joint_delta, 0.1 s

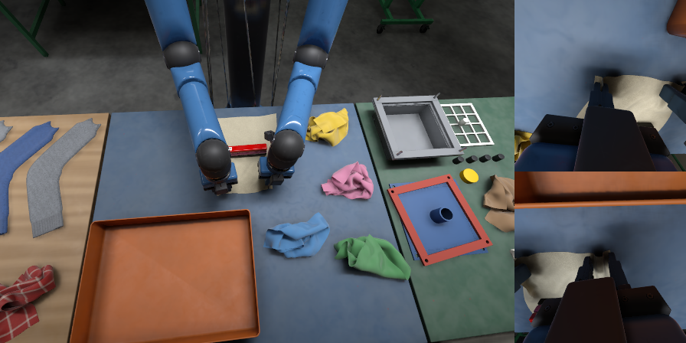R joints -20 16 82 0 -98 5, 507 -62 13, 0 0 -100, 26 -97 0, 31. L joints -15 9 91 5 -98 21, 478 86 15, 1 -9 -100, 7 -99 9, 2. Torso joints 706. Base. Camera 738 10 704, -39 5 -92, 0 100 6

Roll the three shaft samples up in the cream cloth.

R500500499500500500498 L511495506532509494498 B500500500
